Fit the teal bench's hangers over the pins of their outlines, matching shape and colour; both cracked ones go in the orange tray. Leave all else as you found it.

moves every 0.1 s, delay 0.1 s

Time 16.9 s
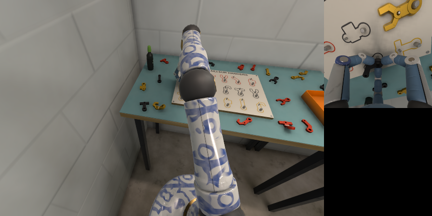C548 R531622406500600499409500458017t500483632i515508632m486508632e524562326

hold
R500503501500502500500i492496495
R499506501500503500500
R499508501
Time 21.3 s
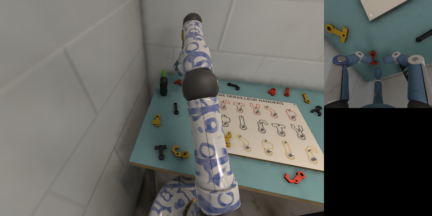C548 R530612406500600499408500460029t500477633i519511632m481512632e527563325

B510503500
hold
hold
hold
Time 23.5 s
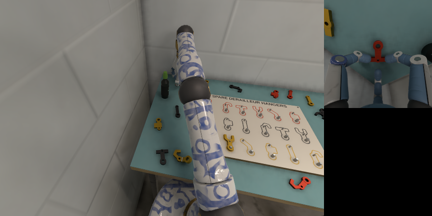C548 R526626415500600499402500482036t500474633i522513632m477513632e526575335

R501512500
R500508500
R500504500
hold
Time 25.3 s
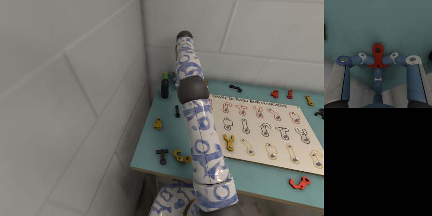C548 R526631415500600500402500482020t500484632i516509632m483510632e524574334

Rt500505496i488494493m511493493
Rt500506496i489494493
R500500500
R500492500i489495494
R502483499m510495494
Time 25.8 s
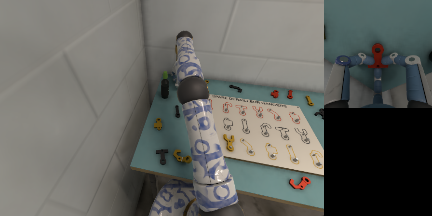C548 R526631415500600500402500482019t500483632i515508632m484509631e524574334

R512471492500504501500t500504498i492497496m507497497
R525466484500509500500
R541471473500515500500
R552482464500520500500i492496495m508496496e505457468
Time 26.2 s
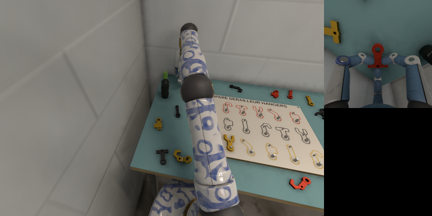C548 R531621412500600500401500488018t500483632i515508632m484509632e527569332

R559491459500522500500t500505497i491496494m509496495
R561496458500523500500t500506496i490495493m510495494
R561499459499523499500t500507496i489495493
R560500460499522499500
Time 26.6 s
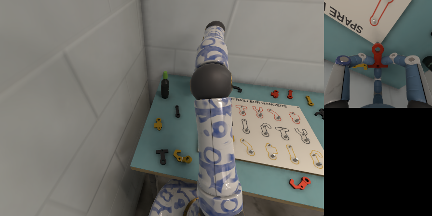C548 R554616396499600501402499518018t500483632i515508632m484509632e531553318

R561500459499523499500
R560500459499523500500e514489486
R557504461499521500500e513493490
R552508465500519499500e513496494
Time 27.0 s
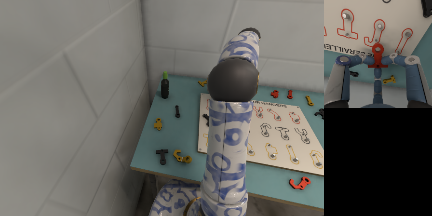C548 R579616379499600500413499549018t500483632i515508632m484509632e537546310

R537512475499514499500
R522513485499508499500
R509510494
R503506498500501500500
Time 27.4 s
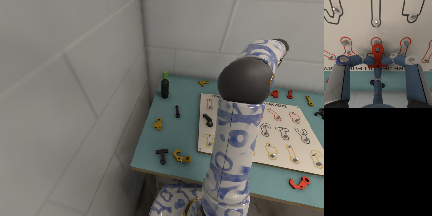C548 R595621368499600500425499566018t500483632i515508632m484509632e541545309

hold
hold
hold
R499503500
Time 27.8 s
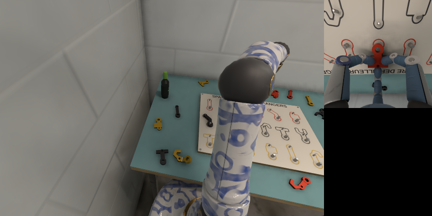C548 R596622367499600500426499567018t500483632i515508632m484509632e542545309

R499506500
R499508500
R499508500
R500509500
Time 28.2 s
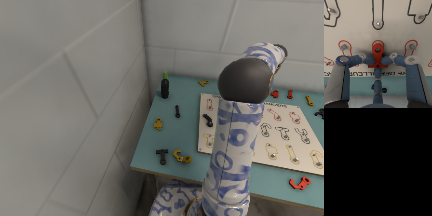C548 R595625367499600500426499567018t500483632i515508632m484509632e542545309

R500508500
R500505500
hold
hold
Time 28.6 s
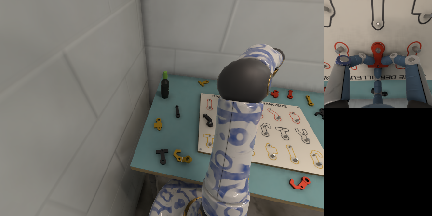C548 R595628367499600500426499567018t500483632i515508632m484509632e542546310

Rt500505497i491496495m508496496
R500499500t500502499i497499498m503499499
R500499499t500499500i501500500m499500500
Rt500498500i501501500m499501500
Rt500497500i502501500m498501500
R500498499t500497500i502502500
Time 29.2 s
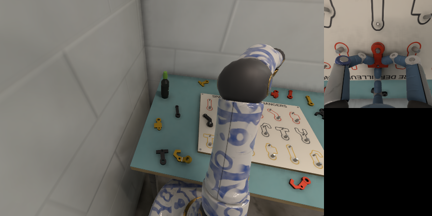C548 R595628367499600500426499567021t500482632i515508632m483509633e542546310

R500492500t500494500i506504500m495503499
R498485501500501500500m495503499
R489480500500504500500m496503500
R476477497500507500500
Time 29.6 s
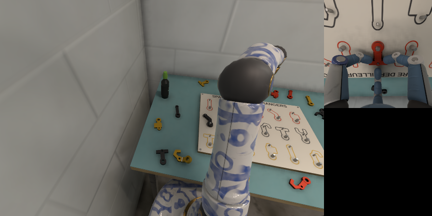C548 R595624367499600500426499567031t500477632i520512632m479512632e542545309

R458480495500513500500m500500501
R443487492500518500500e475485471
R434493492499521500500
R431497491499521500500
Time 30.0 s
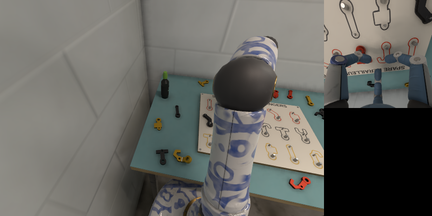C548 R579617365499600501439499579034t500475632i522513632m478513633e534539299

R432499491499521501500
R432500491500521501500
R432501491500521501500
R432502491499521501500
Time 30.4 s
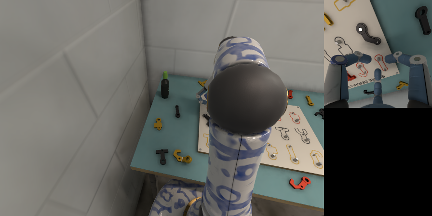C548 R551616362500600500465500594034t500475632i522513632m478513633e528535286

R437506492499520501500
R443512493500518500500e485501494
R461516494500512500500
R478517497500507501500
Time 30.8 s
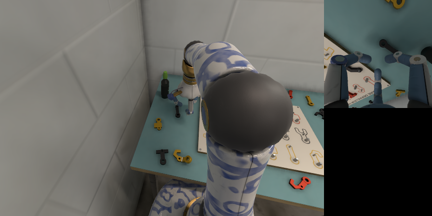C548 R525619358500600500493500600034t500475632i522513632m478513633e524534281

R493512499
R498506500500501501500
hold
hold
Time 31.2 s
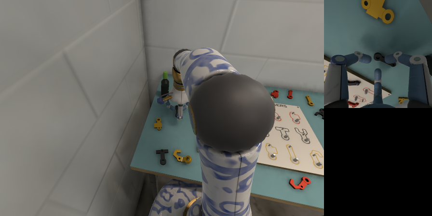C548 R519624357500600500499500600034t500475632i522513632m478512633e521535281

hold
R501505500t500501500i499499500m501499499
R501510500t500503499i496497498m505497498
R500514500t500501500i499499499m501499499
R500514500t500503499i495498498m505498498
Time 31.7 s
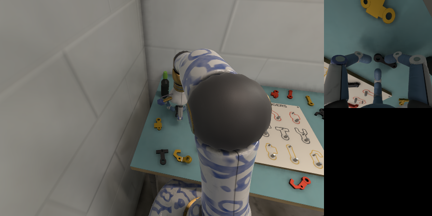C548 R519626358500600500499500600032t500476632i521512632m479512632e521535282

R500512500t500500501i500500501m500500501
R500509499t500501500i498499500m503499500
Rt500500501i501501502m499501502
Rt500500501
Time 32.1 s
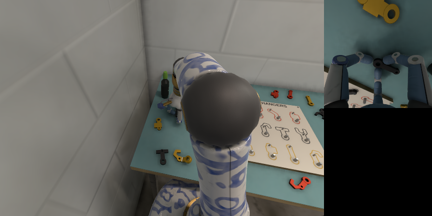C548 R519631357500600499499501600027t500478632i519511632m482511632e519536284

Rt500499501m498501501
Rt500499501i502501501
Rt500502501i499499501m501499501
Rt500504501i497498501m503498501
hold
Rt500504500i496498500m504498500
Rt500504500i496497500m504498500
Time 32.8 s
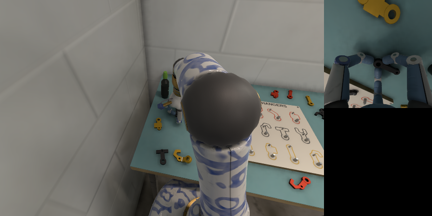C548 R519631357500600500499500600022t500481633i517510633m483509633e519536284

Rt500499500i499500500m501500500
Rt500502498i495497497m505497497
Rt500506495i489494492m511494492
R500500500t500510494i486492490m514492490
R500493500
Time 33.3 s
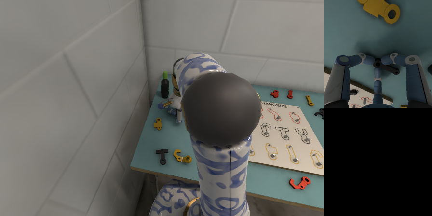C548 R519631357500600500499500600018t500483632i515508632m485508632e519536283

R502485500
R509475497
R519468494500501500500i487493491
R537470488500503500500
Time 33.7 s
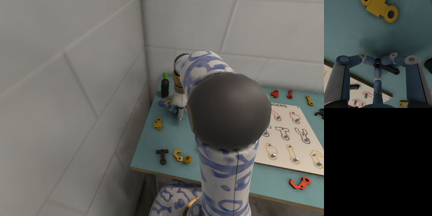C548 R521626357500600500499500600017t500484631i515508632m485508632e522534281

R552479484500505500500
R559489481500506500500
R562495480499506500500
R562499480499506499500
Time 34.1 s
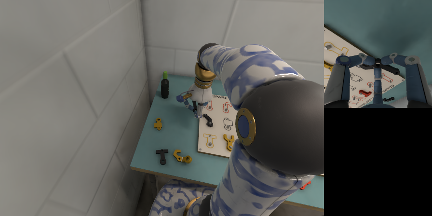C548 R540616351499600501505499600017t500484631i515508632m485508632e536531273

R563500479499506499500
R563500480500506499500
R563502480500506499500
R559506481500505499500
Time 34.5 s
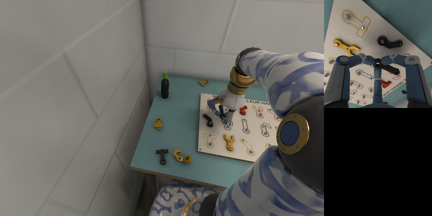C548 R565616342499600500514500599017t500484631i515508632m485508632e544531268

R552509483499504499500e484501523
R537513489499503499500e480503529
R521514495500502498500e483504525
R510511498e491503515
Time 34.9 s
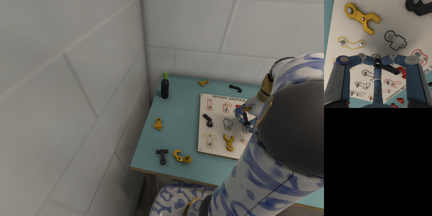C548 R586620335498600500520500598017t500484631i515508632m485508632e539531275

R503506499e497501507
Re499501503
hold
hold
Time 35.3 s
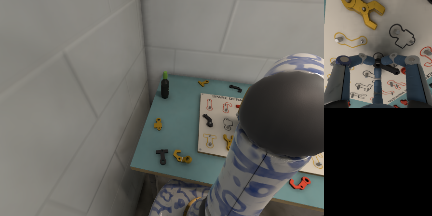C548 R588623335499600500520500598017t500484631i515508632m485508632e537532279

hold
R500503500
R499505500
R499507500
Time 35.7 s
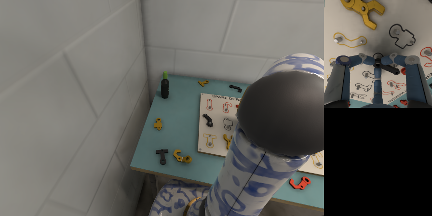C548 R588624335500600500520500598017t500484631i515508632m485508632e537532279

R500508500
R500509500
R500509500
R500506500
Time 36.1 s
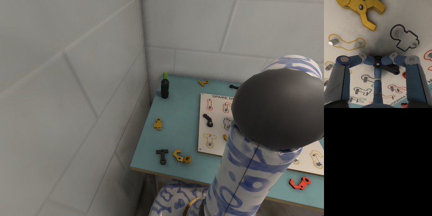C548 R588627335500600500520500598017t500484631i515508632m485508632e536533281

hold
hold
hold
R500499500t500504498i493497496m507496496
R500498500t500500499i499500500m501500500
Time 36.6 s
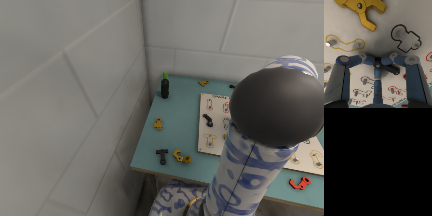C548 R588628335500600500520500598017t500484631i515508632m485508632e535533282

Rt500499500i501500500m499500500
R500498500t500498500i501501500m499501500
R500492500t500498500i502501499m498501499
R502484499500502500500t500497500i502501500
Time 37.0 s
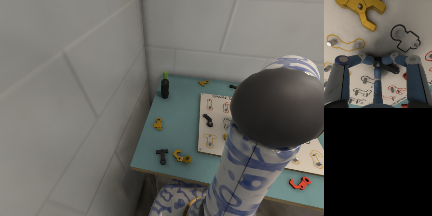C548 R588627335500600500520500598021t500482632i516509632m484509632e535533282

R510478493500509500500t500497500i503502500m497502500
R522476486500518500500i502501500m498501500
R538481475500530501500
R550488466500541501500i501501500m499501500
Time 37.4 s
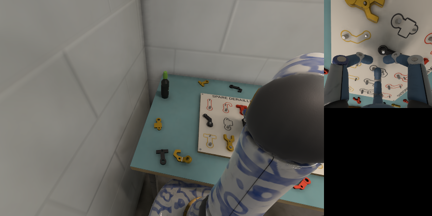C548 R594618331500600501538500593027t500479632i519510632m481510632e538532277

R556494462499547500500t500499501m499501501
R559498461499549499500
R559500461499549499500
R560501460500549499500e535522544
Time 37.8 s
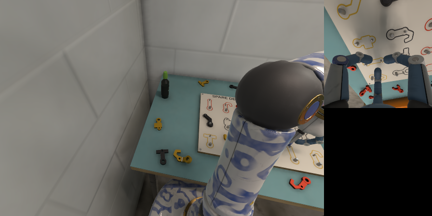C548 R617616315499600500587500549029t500478633i520511632m480511633e541535289

R559501459500549499500e544525538
R558501460500549499500e552527529
R559501460500549499500
R559501460500549499500
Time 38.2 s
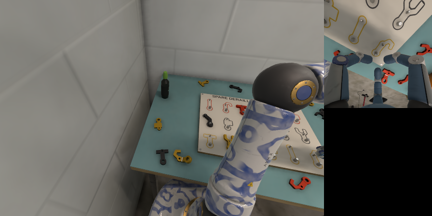C548 R642616299499600501598501479029t500478633i520511632m480511633e558545305

R558502461500548499500
R558503461500548499500
R555507463500545499500
R550511466500541499500e552536476
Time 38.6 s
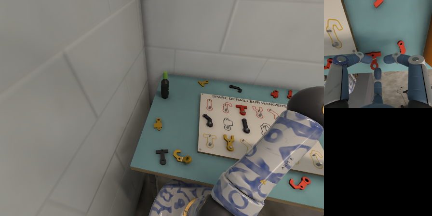C548 R666617282499600500561501421029t500478633i520511632m480511633e585559304

R534515478500528499500
R519516488500516499500
R508511496500507498500
R502505500
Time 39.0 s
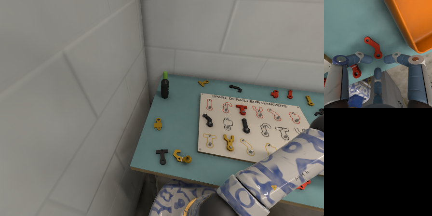C548 R678623273499600500529501404029t500478633i520511632m480511633e601571296

hold
hold
hold
R500500500
Re498492494
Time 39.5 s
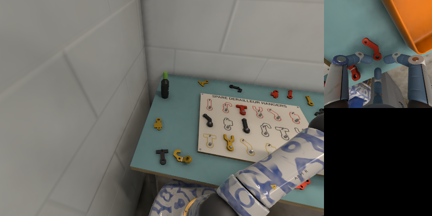C548 R678624274500600500529500404029t500478633i520511632m480511633e601571297

Re495483486
Re494480482
Re495482481
Re496484480
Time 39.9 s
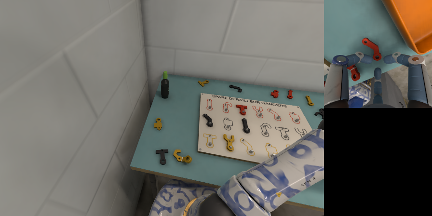C548 R678624274500600500529500404029t500478633i520511632m480511633e600566293

Re497485479
Re497487479
Re498489479
Re499491479
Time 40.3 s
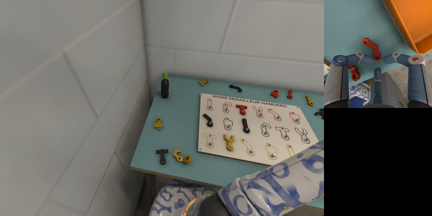C548 R678624274500600500529500404029t500478633i520511632m480511633e598559284

hold
hold
hold
hold
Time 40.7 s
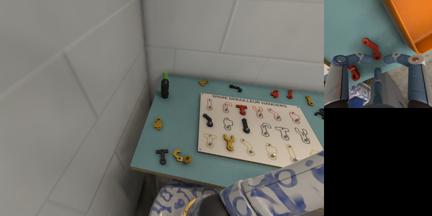C548 R678624274500600500529500404029t500478633i520511632m480511633e598557279

hold
R499505501501501500500
R499510501
R499514501
R500515501
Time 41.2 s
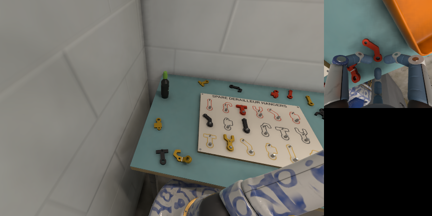C548 R678626274500600501528501404029t500478633i520511632m480511633e598557279

R500512501
R500508500
R500504500
hold
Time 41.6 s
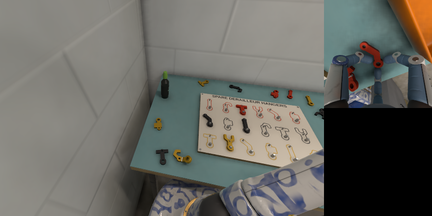C548 R678631274500600501528501404029t500478633i520511632m480511632e598558280

hold
Rt500505500i496498500m504498500
hold
hold
R500501500t500503501i496498501m504498501
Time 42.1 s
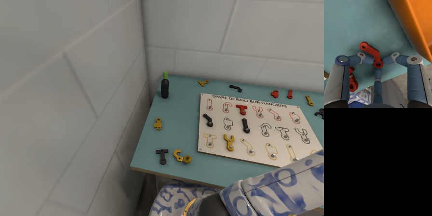C548 R678631274500600501528501404022t500482632i517510632m483509632e598558280

Rt500498501i500500501m501500501
Rt500502498i496497497m504498497
Rt500506495i490494493m509495493
Rt500510493i487492490m513493490
